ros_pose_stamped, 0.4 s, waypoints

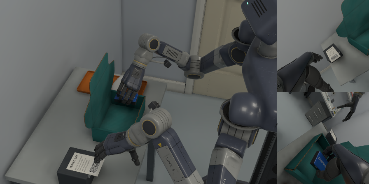R 500 -58 113, 35 2 -94, -6 100 0, 47, tips 15 16 124, 21 77 125, 4 77 125, -12 72 122, -27 73 109. L 419 326 210, 0 0 -100, -100 0 0, 96, tips 15 12 123, 21 -106 124, 4 -106 125, -13 -107 122, -28 -104 102. Base. Camera 184 1006 1121, 19 -72 -66, -96 -26 1
right_pose: {position: {x: 0.5004, y: -0.0577, z: 0.1129}, orientation: {x: -0.031, y: 0.983, z: 0.007, w: 0.178}}
right_gripper: {position: 0.0466}
right_thumb: {thumb_x: 0.0148, thumb_y: 0.0157, thumb_z: 0.1245}
right_index: {index_x: 0.0210, index_y: 0.0773, index_z: 0.1254}
right_middle: {middle_x: 0.0037, middle_y: 0.0773, middle_z: 0.1254}
right_ring: {ring_x: -0.0125, ring_y: 0.0723, ring_z: 0.1218}
right_little: {little_x: -0.0273, little_y: 0.0732, little_z: 0.1088}
left_pose: {position: {x: 0.4190, y: 0.3264, z: 0.2103}, orientation: {x: 0.707, y: -0.707, z: 0.000, w: 0.001}}
left_gripper: {position: 0.0960}
left_thumb: {thumb_x: 0.0151, thumb_y: 0.0120, thumb_z: 0.1231}
left_index: {index_x: 0.0211, index_y: -0.1057, index_z: 0.1242}
left_middle: {middle_x: 0.0040, middle_y: -0.1062, middle_z: 0.1253}
left_ring: {ring_x: -0.0125, ring_y: -0.1069, ring_z: 0.1216}
left_little: {little_x: -0.0281, little_y: -0.1044, little_z: 0.1022}
base: {forward: 0.0000, left: 0.0000, turn_left: 0.000}

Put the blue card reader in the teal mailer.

right_pose: {position: {x: 0.5059, y: 0.0237, z: 0.0900}, orientation: {x: -0.031, y: 0.983, z: 0.007, w: 0.182}}
right_gripper: {position: 0.0321}
right_thumb: {thumb_x: 0.0149, thumb_y: 0.0379, thumb_z: 0.1204}
right_index: {index_x: 0.0202, index_y: 0.0643, index_z: 0.1234}
right_middle: {middle_x: 0.0039, middle_y: 0.0691, middle_z: 0.1234}
right_ring: {ring_x: -0.0123, ring_y: 0.0701, ring_z: 0.1214}
right_little: {little_x: -0.0272, little_y: 0.0730, little_z: 0.1088}
left_pose: {position: {x: 0.4190, y: 0.3267, z: 0.2102}, orientation: {x: 0.707, y: -0.707, z: 0.000, w: 0.001}}
